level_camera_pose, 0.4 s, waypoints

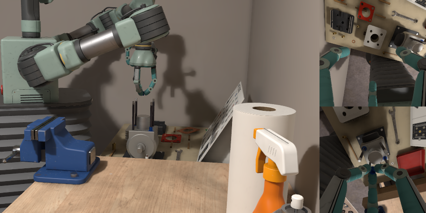R -56 235 1380, 0 100 -1, 58 -1 -81, 8, tips 0 -12 146, 10 6 147, -10 6 147. L -62 146 1580, 1 100 1, 65 0 -76, 102, tips 0 59 147, 51 -29 146, -51 -30 146. Base. Camera 494, 1 21 98, 100 -3 0
R486559595500600499558499419008t500500500i500500500m500500500 L485536645501600501565500424102t500500500i500500500m500500500 B500500500

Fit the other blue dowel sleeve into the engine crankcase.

R480559601500600500563500423000t500505498i493496497m506495496 L485536645500600501565500424102
